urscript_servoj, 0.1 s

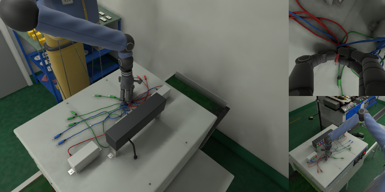R joints 106 26 -122 106 -62 -3 -129, 777 -116 9, 17 -4 -98, 44 -89 11, 4, tips 0 -13 159, 15 13 161, -15 14 160. Torso joints 933. Base. Camera 1302 -661 887, -40 54 -74, 73 68 9
servoj([1.8424, 0.4525, -2.1324, 1.8463, -1.0905, -0.0598, -2.2584])
rq_move(248)
set_thumb([0.000, -0.013, 0.159])
set_index([0.015, 0.013, 0.161])
set_middle([-0.015, 0.014, 0.160])
set_torso([0.933])
set_base([0.000, 0.000, 0.0000])

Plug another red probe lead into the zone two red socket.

servoj([1.8412, 0.4430, -2.1335, 1.8263, -1.1010, -0.0322, -2.2762])
rq_move(254)
set_thumb([0.000, -0.009, 0.156])
set_index([0.015, 0.008, 0.158])
set_middle([-0.015, 0.009, 0.158])
set_base([0.000, 0.000, -0.0002])
